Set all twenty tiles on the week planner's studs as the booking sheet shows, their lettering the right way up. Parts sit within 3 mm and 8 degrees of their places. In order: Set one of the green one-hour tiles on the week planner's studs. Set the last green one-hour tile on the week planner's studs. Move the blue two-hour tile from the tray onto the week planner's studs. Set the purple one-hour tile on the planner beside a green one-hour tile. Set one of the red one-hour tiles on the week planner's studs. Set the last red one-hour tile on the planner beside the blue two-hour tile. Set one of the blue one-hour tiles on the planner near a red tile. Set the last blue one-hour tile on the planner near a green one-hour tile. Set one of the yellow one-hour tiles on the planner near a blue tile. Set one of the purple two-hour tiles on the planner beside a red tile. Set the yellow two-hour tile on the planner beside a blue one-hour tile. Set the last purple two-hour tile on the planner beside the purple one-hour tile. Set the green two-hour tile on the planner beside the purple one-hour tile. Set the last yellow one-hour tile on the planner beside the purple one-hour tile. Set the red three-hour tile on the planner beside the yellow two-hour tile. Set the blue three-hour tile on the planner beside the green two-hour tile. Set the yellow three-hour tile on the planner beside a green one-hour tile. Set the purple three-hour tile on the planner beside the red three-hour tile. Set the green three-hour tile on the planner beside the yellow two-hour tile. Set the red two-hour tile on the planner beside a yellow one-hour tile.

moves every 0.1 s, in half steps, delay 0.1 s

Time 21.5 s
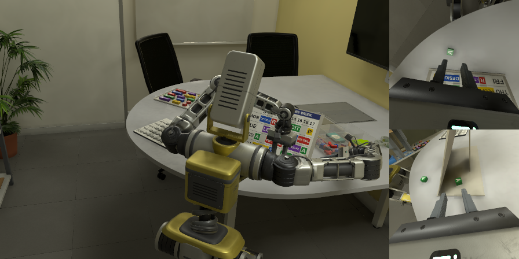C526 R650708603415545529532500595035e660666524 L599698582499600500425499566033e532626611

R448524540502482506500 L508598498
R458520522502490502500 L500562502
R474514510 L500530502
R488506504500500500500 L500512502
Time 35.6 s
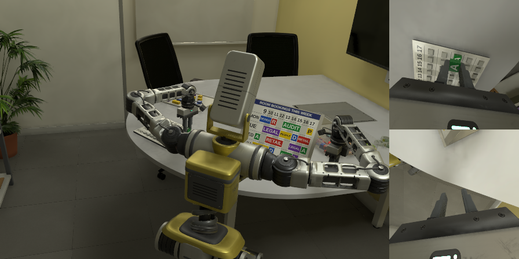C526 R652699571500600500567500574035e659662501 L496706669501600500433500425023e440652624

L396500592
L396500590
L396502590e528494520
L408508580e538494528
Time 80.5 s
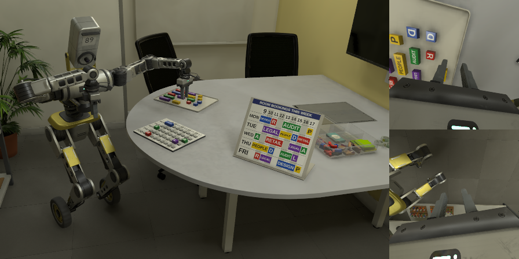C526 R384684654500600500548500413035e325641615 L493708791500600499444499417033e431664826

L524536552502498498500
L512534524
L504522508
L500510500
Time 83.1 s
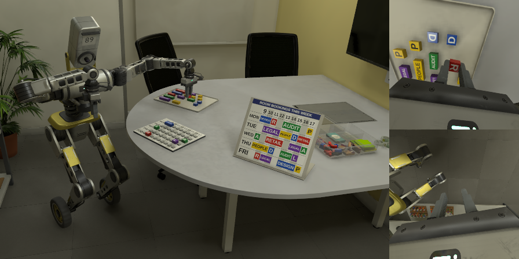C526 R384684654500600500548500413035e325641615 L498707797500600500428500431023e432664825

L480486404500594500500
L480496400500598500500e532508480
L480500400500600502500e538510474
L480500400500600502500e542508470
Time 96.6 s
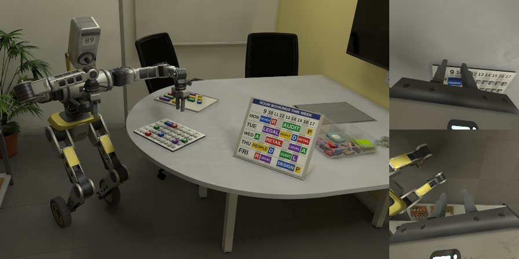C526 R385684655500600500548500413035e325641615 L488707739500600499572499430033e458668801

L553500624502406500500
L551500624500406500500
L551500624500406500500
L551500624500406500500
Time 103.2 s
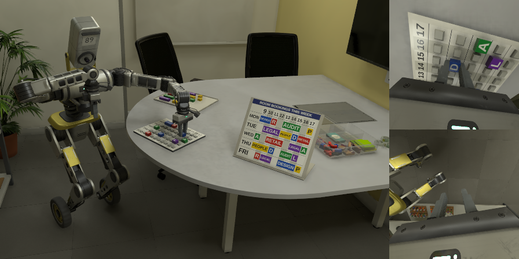C526 R385684654500600500548500413035e325641615 L492721683501600500433500426023e469674750

hold
L500500500500500500500
hold
hold
hold
L500500500500500500510
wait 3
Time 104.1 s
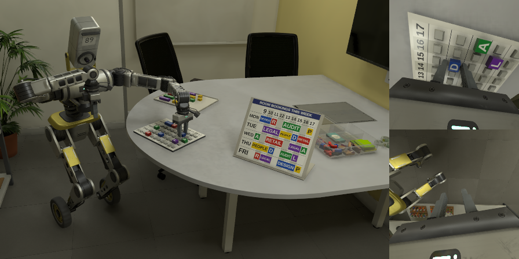C526 R385684654500600500548500413035e325641615 L492721683501600500433500426033e469674751

L500494500
L500482502500500502500
L500462508
L504438526500498500500
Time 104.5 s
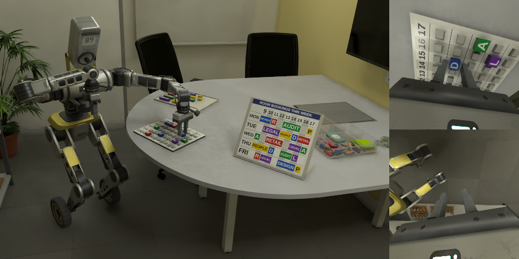C526 R385684654500600500548500413035e325641615 L492719683500600500433500426033e469674750

L510432554
L516454590500496500500
L521480618
L523496632500496502500
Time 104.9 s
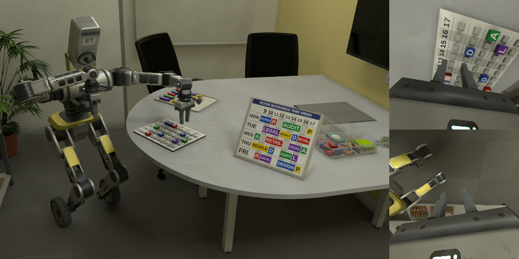C526 R385684654500600500548500413035e325641615 L495707698500600500434500425033e469669760

L523500634502496502500
L525500636502494500500
L525500636
L525500636500496500500
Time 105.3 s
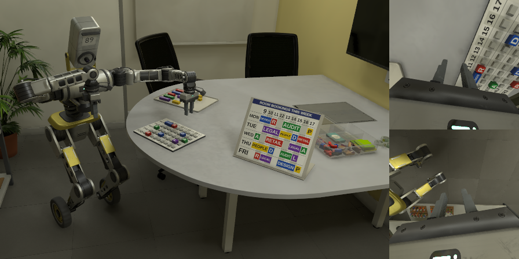C526 R385684654500600500548500413035e325641615 L500707727500600500437500422033e465669784

L523500634500496500500
L523500634500494500500
L525500636
L525500636502496500500
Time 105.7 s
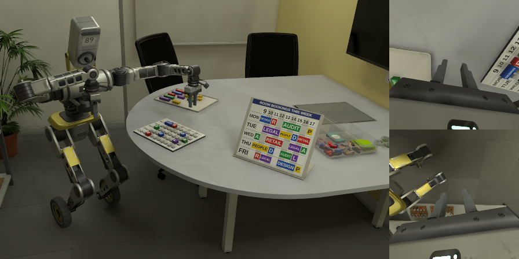C526 R385684654500600500548500413035e325641615 L506707756500600500440500420033e456667803

L525498634502496500500
L525500634500494500500
L525500636500494500500
L523500636e482500520
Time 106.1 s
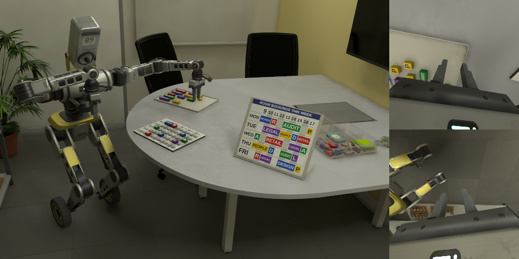C526 R385684655500600500548500413035e325641615 L512707789500600500443499418033e445665815

L523504632502496500500
L523516624
L520528604502496500500
L514536566
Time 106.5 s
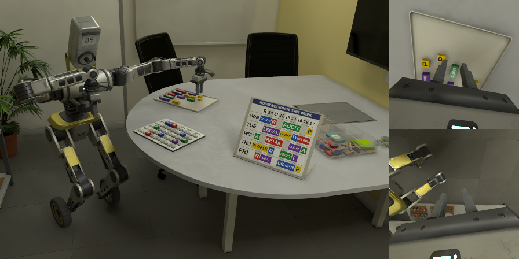C526 R385684655500600500548500413035e325641615 L516709814499600500445499417033e445665816

L508534532
L504524510
L502514502
L500506498
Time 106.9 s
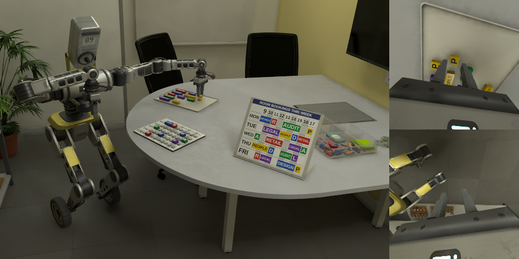C526 R385684654500600500548500413035e325641615 L517715820499600500446500416033e446665815

hold
hold
hold
L500514500
L500528498
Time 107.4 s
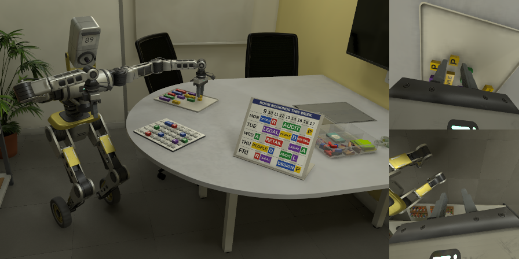C526 R385684654500600500548500413035e325641615 L517716820500600500446500416033e445665815

L500532498
L500528500498500498500
L500518500
L500506500500500500500
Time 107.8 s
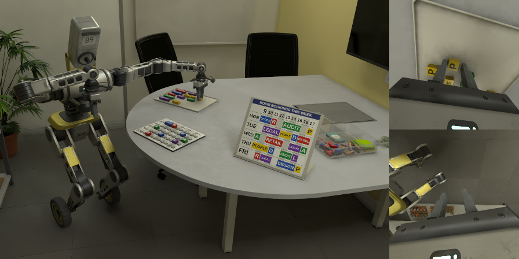C526 R385684654500600500549500413035e325641615 L517722820500600500446500416033e445665816

L500500500
hold
L500500500500500500467
hold
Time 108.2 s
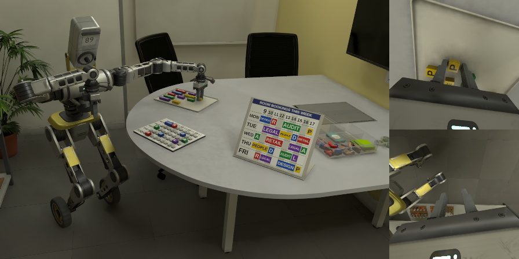C526 R385684655500600500548500413035e325641615 L517722820500600500446500416033e445665815

hold
hold
L500498500
L500484500
L498466498
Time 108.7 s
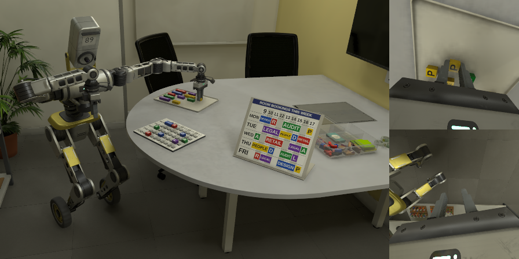C526 R385684655500600500548500413035e325641615 L517722820500600500445500416023e445665815

L498440484
L498420462500502500500
L496434424
L494464394500504500500
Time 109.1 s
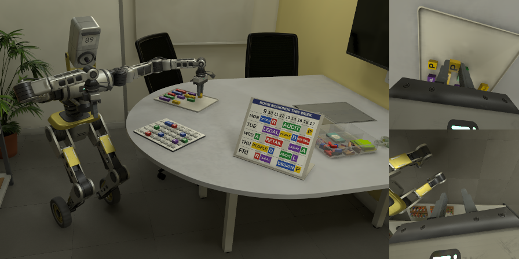C526 R385684655500600500548500413035e325641615 L517708814501600500445500417023e445664815

L495486376
L493496370500504502500
L493500366500506502500
L493502368
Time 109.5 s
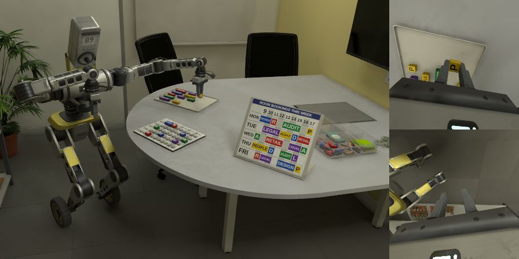C526 R385684655500600500548500413035e325641615 L515705787500600501443501418023e450666810

L495502368498504500500
L495500368498504500500
Re500500500 L495500368500504500500e542506438
L493500370500504500500
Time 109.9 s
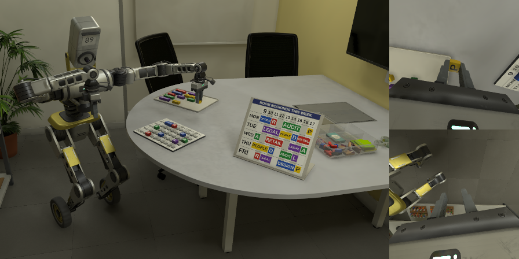C526 R385684655500600500548500413035e325641615 L514706762500600500440500420023e457668802

L493498370498506500500
L493500370
L495500370500504500500
L495500368500504498500
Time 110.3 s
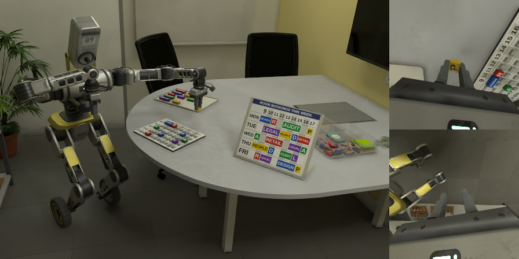C526 R385684655500600500548500413035e325641615 L513705734500600500438500422023e465669785

L495502370500504498500
L495500370500504500500
L493500370498504500500
L493504374498504498500
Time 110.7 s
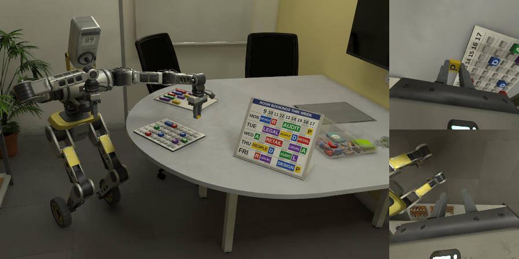C526 R385684655500600500548500413035e325641615 L511705706500600501435500424023e469668761

L494512396500504498500
L496522422500504500500
L500532458
L500538484
